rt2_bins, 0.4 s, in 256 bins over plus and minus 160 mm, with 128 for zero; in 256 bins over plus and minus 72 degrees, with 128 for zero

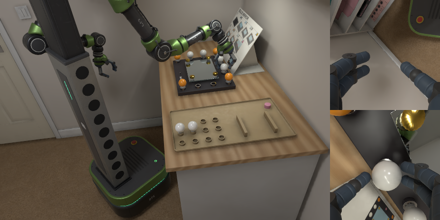R 612 -353 873, -1 1 -100, -47 88 1, 44, tips 0 -30 144, 12 31 146, -12 31 146. L 164 220 842, 39 0 -92, -92 0 -39, 46, tips 0 32 145, 12 -31 147, -12 -30 147. Base. Camera -439 -1171 1594, 46 65 -61, 75 -65 -12

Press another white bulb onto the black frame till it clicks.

0 128 128 131 128 128 128 151 128 126 129 128 128 129 128 128 128 128 128 128 128 128 128 163 128 128 128 128 128 128 128 128 128 128 128 128
